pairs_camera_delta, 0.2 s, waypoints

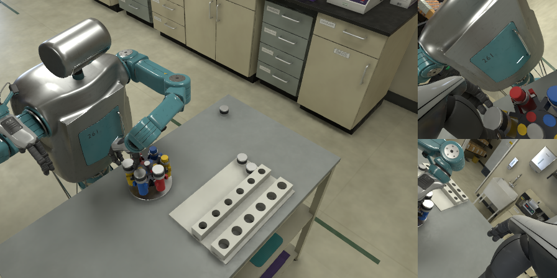R -467 53 931, -1 71 70, 82 40 -41, 96, tips 15 -12 123, 21 106 124, 4 106 125. L -273 79 1163, -2 72 69, 90 31 -29, 41, tips 16 -18 124, 22 -75 125, 3 -74 125. Base. Camera 1016, 1 -71 -70

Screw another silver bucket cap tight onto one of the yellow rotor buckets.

R: position x=+1 y=+0 z=+1 rotation rx=+0.2 ry=-0.4 rz=-0.4 thumb thumb_x=+0 thumb_y=+0 thumb_z=+0 index index_x=+0 index_y=+0 index_z=+0 | L: position x=+0 y=-6 z=-6 rotation rx=+0.1 ry=-14.9 rz=-14.9 thumb thumb_x=+0 thumb_y=+0 thumb_z=+0 index index_x=+0 index_y=+0 index_z=+1 middle middle_x=+0 middle_y=+0 middle_z=+0 | base forward=+0 left=+0 turn_left=+0.0
